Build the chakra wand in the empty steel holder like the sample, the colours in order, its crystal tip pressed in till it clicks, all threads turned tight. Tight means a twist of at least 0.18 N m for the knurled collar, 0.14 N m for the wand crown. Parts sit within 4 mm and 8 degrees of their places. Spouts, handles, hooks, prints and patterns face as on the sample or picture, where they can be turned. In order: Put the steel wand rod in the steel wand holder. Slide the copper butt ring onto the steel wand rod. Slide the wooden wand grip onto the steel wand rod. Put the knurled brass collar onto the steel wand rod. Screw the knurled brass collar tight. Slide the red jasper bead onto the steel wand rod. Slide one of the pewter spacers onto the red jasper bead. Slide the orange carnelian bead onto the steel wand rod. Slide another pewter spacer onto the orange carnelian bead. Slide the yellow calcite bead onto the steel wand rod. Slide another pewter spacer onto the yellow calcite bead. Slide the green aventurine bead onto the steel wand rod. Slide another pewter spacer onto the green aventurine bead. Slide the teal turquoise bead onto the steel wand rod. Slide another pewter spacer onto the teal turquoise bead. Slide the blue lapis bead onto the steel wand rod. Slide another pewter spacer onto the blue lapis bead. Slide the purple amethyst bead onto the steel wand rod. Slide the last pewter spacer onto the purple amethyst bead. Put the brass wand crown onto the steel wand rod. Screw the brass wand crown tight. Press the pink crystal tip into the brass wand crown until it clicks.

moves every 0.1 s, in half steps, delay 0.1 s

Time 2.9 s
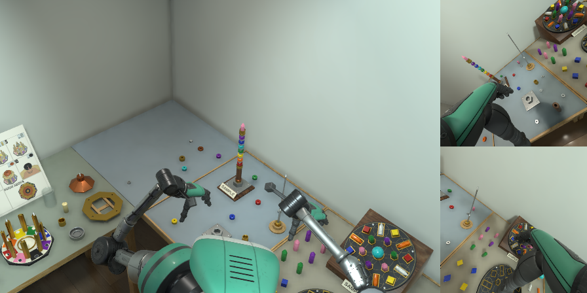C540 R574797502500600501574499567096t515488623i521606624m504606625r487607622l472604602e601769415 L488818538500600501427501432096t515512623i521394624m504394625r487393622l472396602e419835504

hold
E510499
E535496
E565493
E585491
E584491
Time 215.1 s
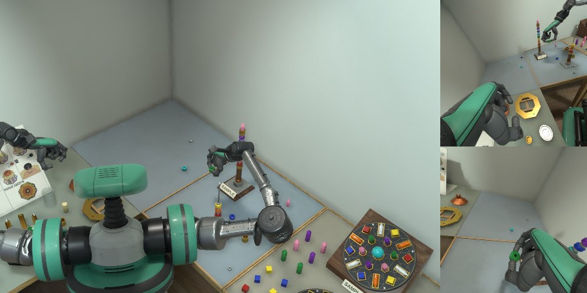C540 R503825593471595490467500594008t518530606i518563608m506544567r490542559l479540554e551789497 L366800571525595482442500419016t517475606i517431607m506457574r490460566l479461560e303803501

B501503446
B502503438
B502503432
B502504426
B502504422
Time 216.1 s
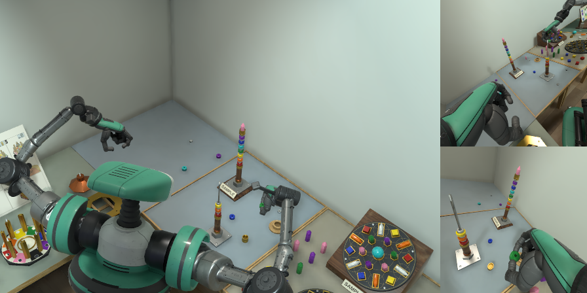C540 R551825541470595507521500598008t518530606i518563608m506544567r490542559l479540554e541789433 L422800594512595472408500461016t517475606i517431607m506457574r490460566l479461560e333803569

B502504420
B502504423
B502504429
B502503435
B502503441
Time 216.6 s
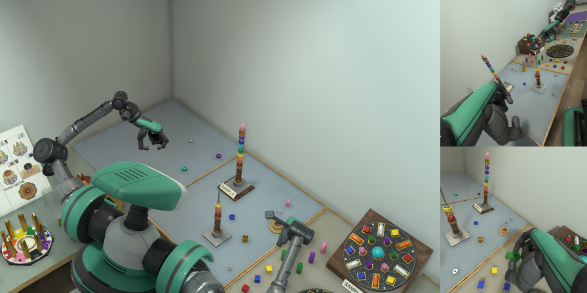C540 R562825508473595515546500589008t518530606i518563608m506544567r490542559l479540554e523789407 L452800593504595470401500487016t517475606i517431607m506457574r490460566l479461560e360803593

B502503448
B501502457
B501501467
B500501476
B500501485
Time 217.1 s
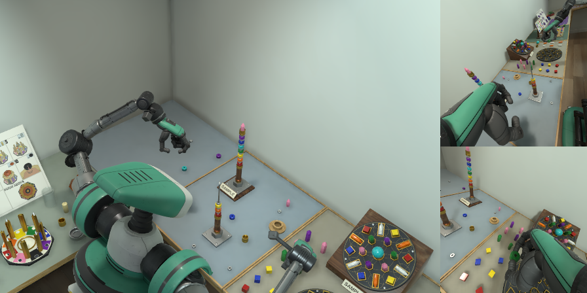C540 R565825490475595518558499581008t518530606i518563608m506544567r490542559l479540554e513789396 L468800590500595469400500501016t517475606i517431607m506457574r490460566l479461560e375803602

hold
hold
hold
hold
R497498503 L500494500
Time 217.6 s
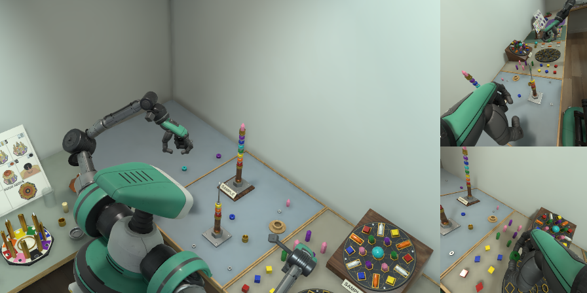C540 R565825488476595518560500580008t518530606i518563608m506544567r490542559l479540554e511789394 L469800589499595469400500503016t517475606i517431607m506457574r490460566l479461560e378803603

R492496509500498500500 L499490501500498500500
R480490520500492500500 L500484508500496500500
R469484534500488500500 L502480521500494500500
R457478550500480500500 L502484549501490499500
R448472561500472500500 L501496576503484500500
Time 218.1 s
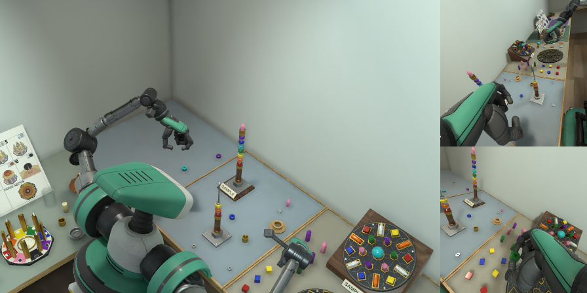C540 R559822495475595516552500585008t518530606i518563608m506544567r490542559l479540554e515791396 L470796594501595470400500498016t517475606i517431607m506457574r490460566l479461560e379802604

R443470567500468500500 L501512596503478500500
R444470566500466500500e580538542 L502526603501474501500
R452472554501468501500e571534545 L502534595501472501500
R462474544501472501500e541494538 L502534581503474500500
R464476543501472501500e513446535 L501538576504472501500
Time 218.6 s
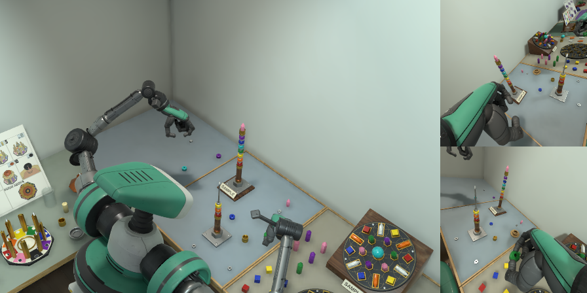C540 R546815509471595508527500596008t518530606i518563608m506544567r490542559l479540554e532796405 L470802619507596471403500476016t517475606i517431607m506457574r490460566l479461560e379804604

R458474549501468501500 L499546583504468501500
R455472554501466501500 L501556591504464501500
R455472557501464501500 L504562590506462500500
R455474557501464501500e516450563 L505564586504460501500
R457476556501464501500e525468566 L505564583504460501500
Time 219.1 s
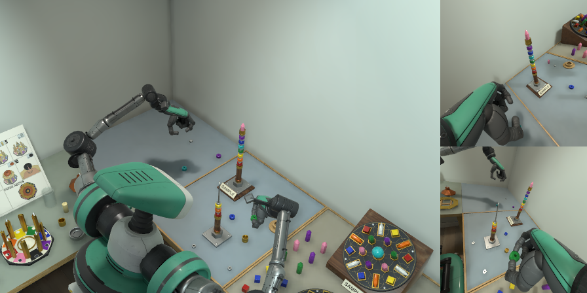C540 R534808523470595498496501600008t518530606i518563608m506544567r490542559l479540554e534778419 L471817642514597478415500447016t517475606i517431607m506457574r490460566l479461560e378807604

R457476556501464501500e529480570 L506566582504460501500
R455476557503464500500e529484576 L508566581504460501500
R454476561501464501500e528488580 L508568581503460503500
R451476564501464501500e525490589 L508568581503460503500
R450480568501466501500e525496597 L511570581504462501500e527502512
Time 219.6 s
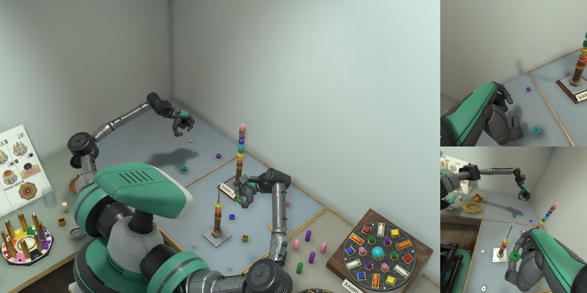C540 R523802538472595489464500593008t518530606i518563608m506544567r490542559l479540554e541773440 L473834663518597485439499421016t517475606i517431607m506457574r490460566l479461560e382810606

R447484574501466501500e522506606 L512572582504462501500
R447488574501468501500e518514610 L512570582503462503500
R453498566500474500500e514522597 L514576580501464501500
R464504551500482500500e509524573 L515576579501466501500
R476510533501490501500e506520548 L513578578503468503500
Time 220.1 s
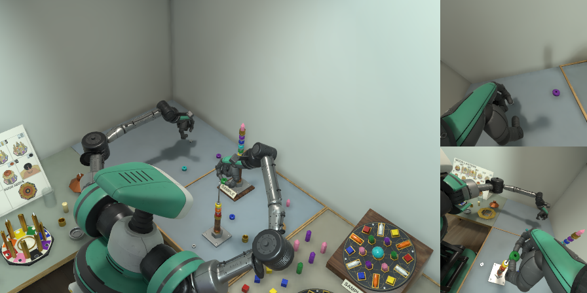C540 R510800555475595481441501581008t518530606i518563608m506544567r490542559l479540554e545777466 L475853685520598492467499405016t517475606i517431607m506457574r490460566l479461560e394812609

R487510516501494501500e506516525 L513576569503472503500
R494506506e506512511 L512574559501476501500
R497504503e504510504 L510564544503482500500
Re503506503 L506552525503488500500
L504534513503492500500
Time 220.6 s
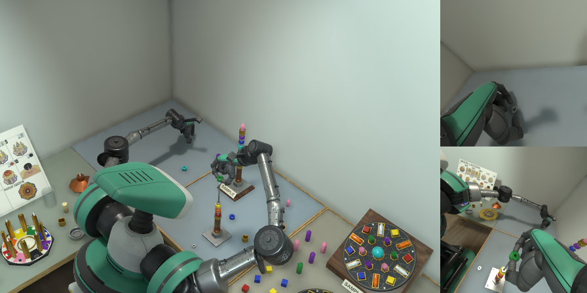C540 R509802558475595481439500579008t518530606i518563608m506544567r490542559l479540554e546780470 L478871699519598497485499401016t517475606i517431607m506457574r490460566l479461560e411818610

L503516506
hold
L500502500500500500500
hold
hold
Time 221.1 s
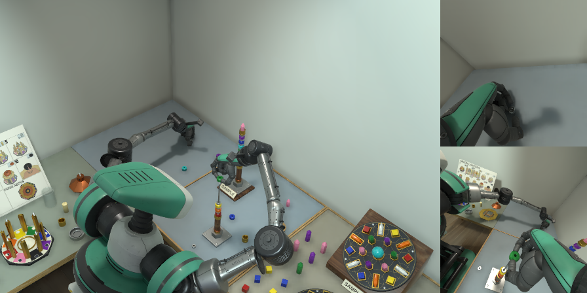C540 R509802558475595481439500579008t518530606i518563608m506544567r490542559l479540554e546780469 L478874700519598498487500401016t517475606i517431607m506457574r490460566l479461560e413819610

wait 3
R500498497 L500496500
hold
hold
R499500499
hold
hold
R500502500 L499502501
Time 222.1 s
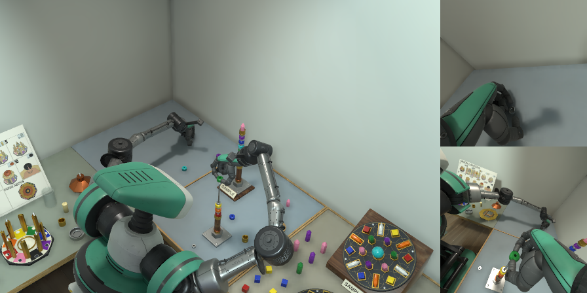C540 R509802557475595481439500579008t518530606i518563608m506544567r490542559l479540554e546780469 L478873700519598498487500401016t517475606i517431607m506457574r490460566l479461560e413819610

R497504500e504510504 L496506504
R497508500e507516504 L494508506
R499510501e507516504 L494508506
R500508500e504508501 L496504504
R500508500e504508501 L496506504t500499500i500501500
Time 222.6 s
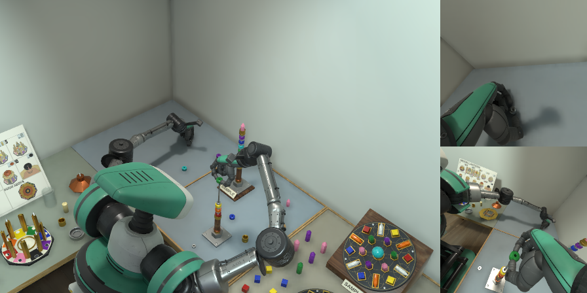C540 R508804558475595481439500579008t518530606i518563608m506544567r490542559l479540554e547782470 L477875701519598498487500401016t517475606i517431607m506457574r490460566l479461560e414820610

R499508499 L496506504
R499508499 L497510503t500497499i500503499m500500497r500500498l500500498
R501504499 L499510501t500497500i500502500m499500500r499500500l501500500
R500502500 L499510499t500498500m500500499r500500499l500500499
R499498499 L499498499t500498500i500502500m500500498r500500498l500500498
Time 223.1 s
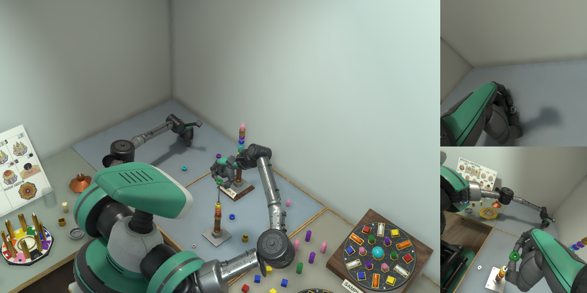C540 R509806558475595481439500579008t518530606i518563608m506544567r490542559l479540554e548784470 L476877702519598498487500401012t517472606i517434607m506457573r490460566l479461559e415821610

Lm500500497r500500497l500500497
Lt500498500m500500497r500500497
Lt501498500i501502500m500500497r500500497l501499498
Li500502500m500500497l501499498
Lt501498500m500500497r500499498
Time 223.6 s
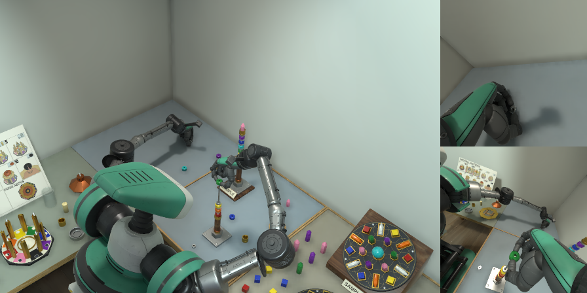C540 R508806558475595481439500579008t518530606i518563608m506544567r490542559l479540554e548783470 L476877702519598498487500401008t517469606i518437607m506457569r490460561l479460555e415821610

R500500500 Lt500500501i500501501m500500506r500500505l500501504
R500508500 L500500500t500497501i501504501
R500516500 Lt500497501
R500530500 Lt500496500i500505500
R500542500 Lt500500499i500501499
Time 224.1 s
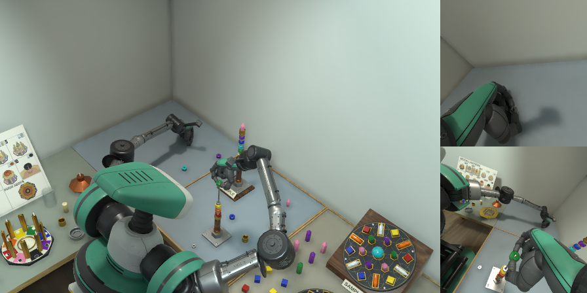C540 R508809558475595481439500579008t518530606i518563608m506544567r490542559l479540554e549785469 L476877702519598498487500401004t518467607i518440608m506457574r490460566l479461559e415821610

R500556500 Lt500498498i500503498m500500497r500500498l500500498
R500564500 Lr500500497
R499562499 Lt500497499m500500497l501500497
R499554499 Lm500500497r500500497
R499542499 Lm500500497r500500497l501499498
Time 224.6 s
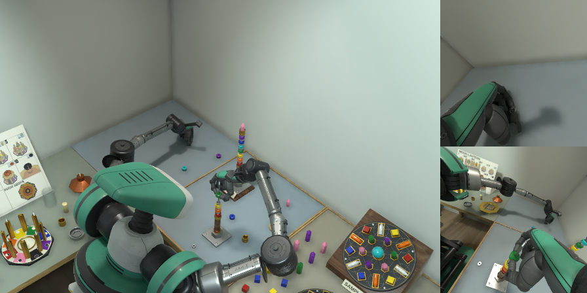C540 R508824558475595481439500579008t518530606i518563608m506544567r490542559l479540554e551790468 L476877702519598498487500401004t517467606i518440607m506457571r490460563l479461557e415821610

R500534500
R501520499 Lm500500497r500499498l500499498
R500510500t500501500 L499494499
Rt500501500i500498499 L500482494500504500500
Rt500499500i500501500 L501468487500508500500t500498499r499499499
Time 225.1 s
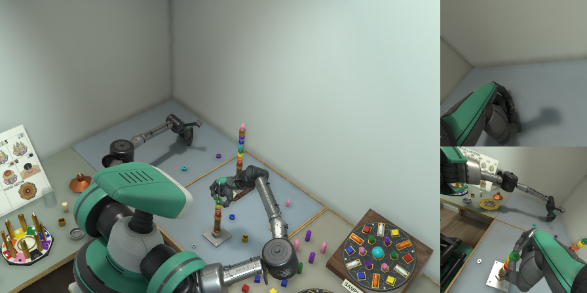C540 R509829558475595481439500579008t518530606i518563608m506544567r490542559l479540554e552792467 L476876702519598498487500401004t517467606i518440608m506456567r491459560l479460554e414821610

L508452466500514500500m500500501
Rt500498500i500502500 L511436443500520500500r499500500
R504498501t500497500i500502500 L515428425499526499500l500500501
R513498507500502500500t499495501i499505500 L516428415499532499500
R527500512t499495501i499506500m500500504r500499503l500500502 L518434411499536499500
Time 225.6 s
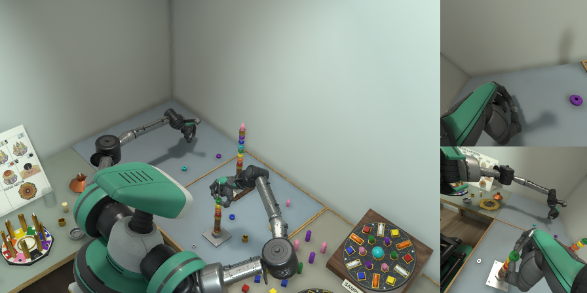C540 R510829558475595481439500579013t518527606i518566608m506544567r490542559l479540554e552792468 L479860687518598494468501405004t517467606i518440608m506457568r490459560l478460555e399815610

R541504515501504499500t499497500m500500505r500499505l500499504 L519438409497538500500
R554510505501506499500m500500506 L519440412497540500500e463480492
R562514488501508499500t500502500i500498500m500500505r500500504l500499504 L519440412499540499500l501500499
R559522463503510497500t500503499i500497499m500500502r500500502l500500502 L518442416499540499500m500499499r500499499
R546530439501512496500t500501500i500499500m500500501r500500502 L518444419496542499500
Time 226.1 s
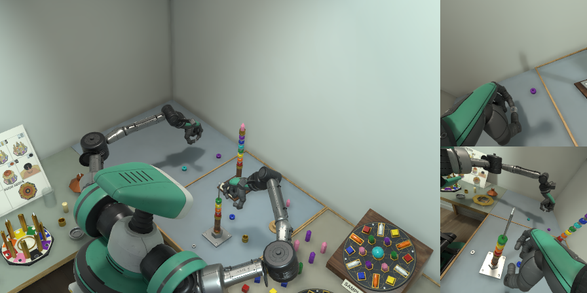C540 R523833557475596484444499583016t517525607i517569608m506543574r490541565l478539559e553794463 L484845664516598488438501422004t517467606i518440608m506456567r490459560l479460554e389811608

R522538423501514496500i500499500 L518448422496542499500
R496546415501514496500 L518448422499540499500
R469550417501516496500e495528400 L518450425499540499500
R450554426501516496500e489530411 L516452426497540500500
R432556444501518496500e488524435 L516454426497540500500
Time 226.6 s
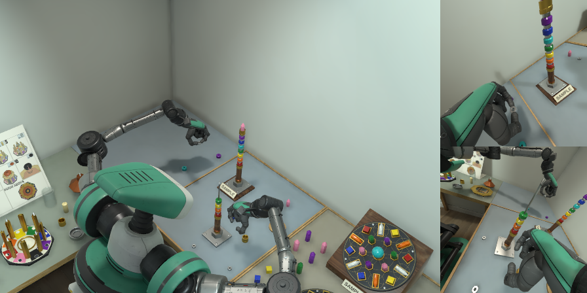C540 R521845537477597489456500590016t517525607i517568608m506543574r490540566l478539559e553801438 L488833644510598482414500449004t517467606i518440608m506456567r490458559l479460554e388809608

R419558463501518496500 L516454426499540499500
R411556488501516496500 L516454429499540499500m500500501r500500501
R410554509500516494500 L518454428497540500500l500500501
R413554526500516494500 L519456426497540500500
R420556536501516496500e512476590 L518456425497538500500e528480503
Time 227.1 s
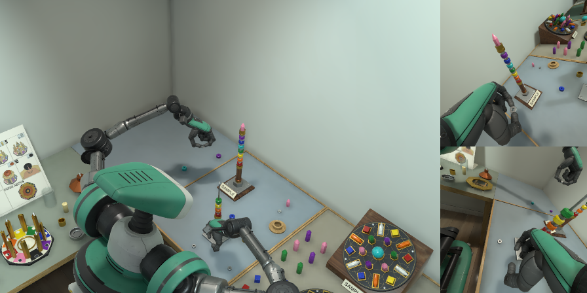C540 R499860535480598493470501596016t517525607i517568608m506543574r490540566l478539559e553799441 L493821625503598479401500483004t517467606i518440608m506456567r490458560l478460555e394806609

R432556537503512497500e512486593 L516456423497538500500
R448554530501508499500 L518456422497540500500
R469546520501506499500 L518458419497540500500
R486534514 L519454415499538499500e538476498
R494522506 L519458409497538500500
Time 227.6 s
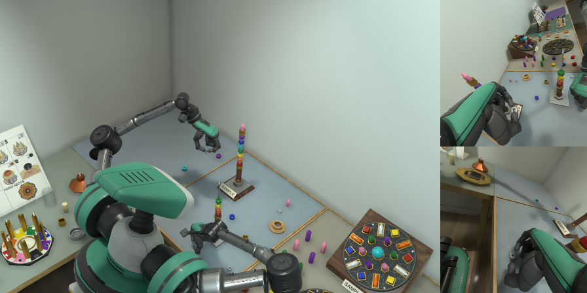C540 R487873542481598495477500597016t517525607i517568608m506543574r490540566l478539559e555798460 L497810604496597478402500518002t517466606i518442607m506456567r490458560l478460555e403802609

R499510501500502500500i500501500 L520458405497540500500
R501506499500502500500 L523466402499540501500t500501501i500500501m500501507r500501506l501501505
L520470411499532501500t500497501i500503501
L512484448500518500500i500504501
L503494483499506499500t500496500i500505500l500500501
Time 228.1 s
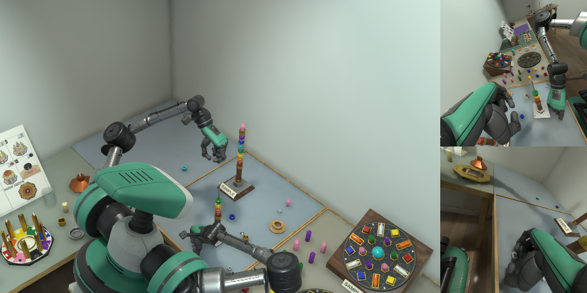C540 R487874542481598496478500598016t517525607i517569608m506543574r490540566l478539559e555799460 L502802582488597480411499546000t518464606i519444608m506457574r490459566l479461559e416798608

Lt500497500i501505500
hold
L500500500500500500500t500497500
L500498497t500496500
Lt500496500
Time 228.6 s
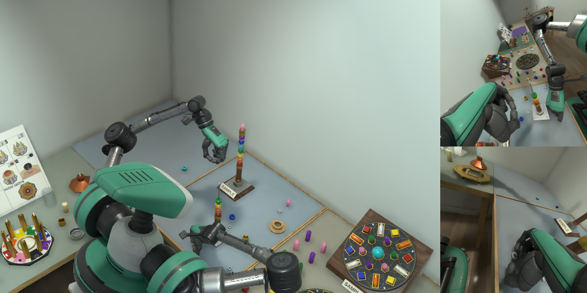C540 R487874542481598496478500598016t517525607i517569608m506543574r490540566l478539559e555799460 L502802582489597479411500546000t518460607i519448608m506457574r490459566l479461560e416798608

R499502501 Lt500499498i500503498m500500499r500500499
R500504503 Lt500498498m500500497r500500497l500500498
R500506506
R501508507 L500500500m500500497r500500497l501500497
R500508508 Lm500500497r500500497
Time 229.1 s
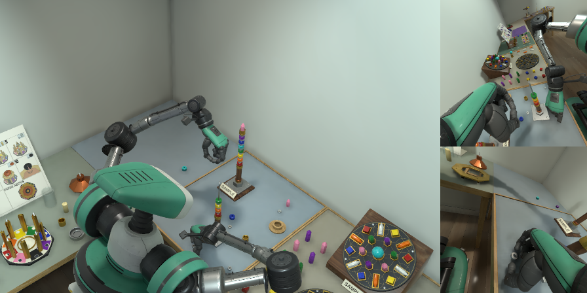C540 R487876544481598496478500598016t517525607i517569608m506543574r490540566l478539559e555799462 L502801582489597479411500546000t517460606i519449608m507457571r490459563l479461557e416798608

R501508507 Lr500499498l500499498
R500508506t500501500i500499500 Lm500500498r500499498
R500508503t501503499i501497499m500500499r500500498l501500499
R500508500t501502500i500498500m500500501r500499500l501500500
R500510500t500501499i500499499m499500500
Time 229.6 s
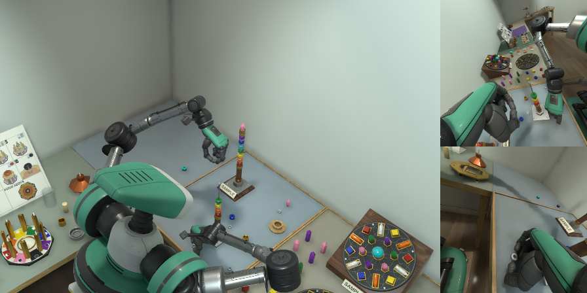C540 R487878545481598496478500597013t517527606i518567607m506543574r490540565l479539559e555801464 L502802582489597479411500546000t517460606i519449608m507456568r490459561l478460555e416798608

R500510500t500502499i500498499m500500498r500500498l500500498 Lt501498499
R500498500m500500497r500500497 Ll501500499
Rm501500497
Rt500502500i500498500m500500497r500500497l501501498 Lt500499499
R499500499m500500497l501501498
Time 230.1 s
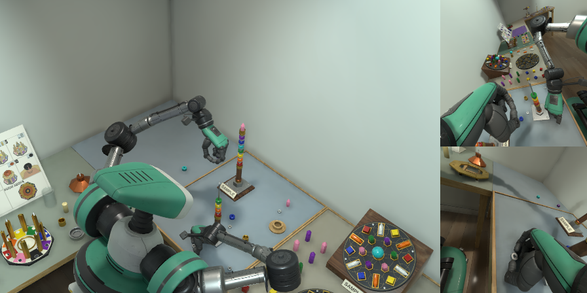C540 R487878545481598495478500598011t517529605i518565606m506543571r490540563l479539557e555800464 L502802582489597479411500546000t518460606i519449608m507457568r490459560l479460555e416798608

Rt500502500m500500497r500501498l501501498
Ri500498500m500500497r500501498l500500498
Rt500503501i500497501m500500506r500500505l500499504 L500498500t500500499i500500499l500500501
R500500500t500503501i500497501 L499494501t500506502i499492501m500500502r500500502l500500502
Rt500503501i500496501 L497492506t499512501i498483500r500502503l501502503
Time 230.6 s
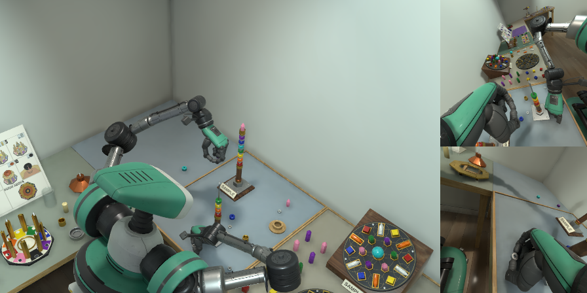C540 R487878545481598496478500598005t517532606i518562607m506543572r490540564l479539558e555801464 L502801582489597479411500546000t517462606i519447607m507457569r490459561l479460555e416798608

Rt500503501i500496501 L493492516500498500500t499515501i498483500m500500502r500502504l500502503
Rt500499500i500500501 L486502537500496500500t499512500i498486500m500500502r500501503l500501503
Rt500501499i500499499m500500499r500500499l500500499 L475522565500492500500m500500504r500500502
Ri501498498m500500497r500500497l500500497 L467542582499488501500t500503499
Rt501503498i501497498 L464552588497486500500i500500499r500500501
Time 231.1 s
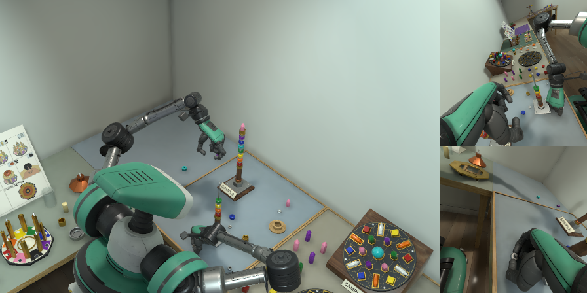C540 R487878545481598496478500598004t517533606i518560607m506543573r490540565l479539558e555801464 L497805594490597478409500541020t516477607i517428608m507457574r490460565l478461559e411801609

Rt501503499m500500497r500500497 L465556587497486500500i500501500e451524505
Rm500500497r500500497l501501498 L467558585499484501500
R499498499m500500497l501501498 L467562582499482501500
R499494499m500500497r500501498 L465564581499482501500
R499482499500498500500 L465566581499482501500
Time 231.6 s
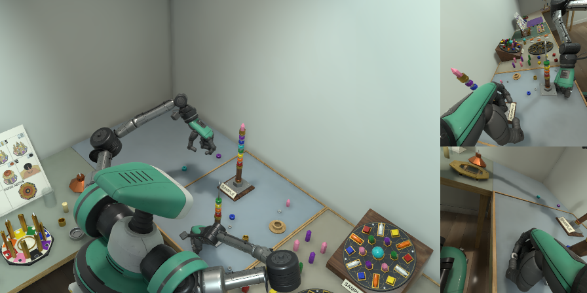C540 R487878545481598496478500598003t518533606i519560607m506543568r490540561l479540555e555800463 L489821616493596474404500528020t517478606i517429608m507457574r490460566l478461559e399808610

R499464496500496500500 L465568578499480501500
R500444492500492500500m500501499r500501499l500500499 L465574570499480501500
R500426486500488503500 L464580563497480500500e462520493
R500412480500482503500e492474453 L464584560497482500500e467518493
R500404477499478501500e495488451 L465584558499482499500e474520495
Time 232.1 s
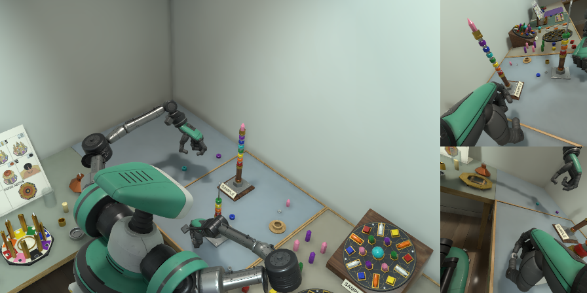C540 R487862542481598494469500595004t518533606i519560607m506544567r490541559l479540554e553793456 L479841634497596471401500510020t517478606i517429608m507457574r490460566l478461559e390814608

R504402476499476501500 L467584557500484500500e480520495
R510402476499476504500 L465586558499484501500
R515402479499476504500 L468582553500486500500
R522404483497476503500 L474578544500488500500
R528404488497478503500 L482568533500492500500
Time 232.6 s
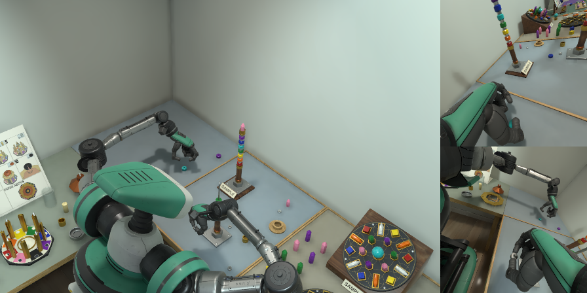C540 R490837536481598490450500587004t518533606i519560607m506544567r490542559l479540554e552791446 L471862648501595469400500497020t517478606i517429608m507457574r490460566l478461559e387820607

R535404495497480503500e499496504 L489554520500496500500
R540406502497482503500 L494536509
R544410512497488503500 L500518503
R546414525499492501500 L500508500
R546422539
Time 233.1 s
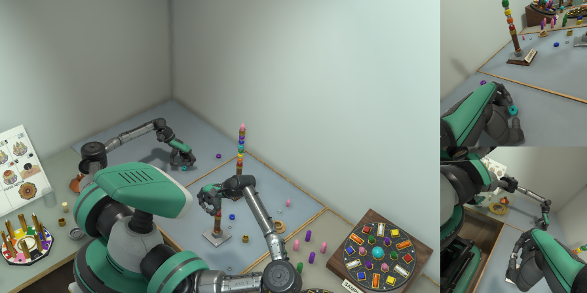C540 R500813537481597486439499579004t518533606i519560607m506544567r490542559l479540554e551788450 L470871651501595469400500496020t517478606i517429608m507457574r490460566l478461559e388822607

R542432555 L500500500
R537444568
R529462570
R518484559e491492558
R508500544e495500540
